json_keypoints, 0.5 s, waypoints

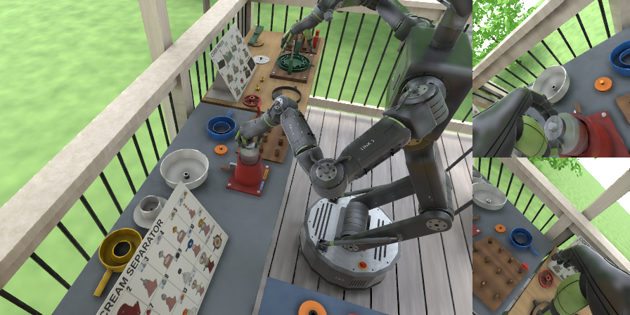R 478 -177 391, -1 0 -100, 96 26 -1, 96, tips 15 -12 123, 21 106 124, 4 106 125, -13 107 122, -28 104 102. L 526 247 198, 5 2 -100, -94 -33 -5, 33, tips 15 -19 124, 24 -68 125, 7 -67 125, -10 -43 56, -22 -42 51. Base. Camera 248 1006 964, 28 -64 -72, -92 -39 -1
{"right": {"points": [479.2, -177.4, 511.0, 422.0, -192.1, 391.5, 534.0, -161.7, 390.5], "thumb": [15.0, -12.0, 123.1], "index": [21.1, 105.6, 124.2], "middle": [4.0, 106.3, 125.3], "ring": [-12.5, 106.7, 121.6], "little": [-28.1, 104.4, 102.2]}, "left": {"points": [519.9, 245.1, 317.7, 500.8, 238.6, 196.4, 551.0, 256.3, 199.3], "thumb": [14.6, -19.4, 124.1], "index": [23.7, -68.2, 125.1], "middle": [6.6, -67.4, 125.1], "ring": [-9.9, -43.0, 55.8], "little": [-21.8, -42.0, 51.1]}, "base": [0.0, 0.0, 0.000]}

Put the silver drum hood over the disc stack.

{"right": {"points": [478.8, -177.6, 511.1, 421.6, -192.4, 391.6, 533.6, -162.0, 390.6]}, "left": {"points": [519.9, 244.2, 314.3, 507.6, 240.0, 193.5, 544.2, 252.9, 195.6], "thumb": [15.0, -29.7, 122.4], "index": [22.9, -63.3, 124.1], "middle": [6.4, -62.2, 123.4], "ring": [-10.3, -42.6, 55.8], "little": [-21.2, -41.1, 51.6]}}
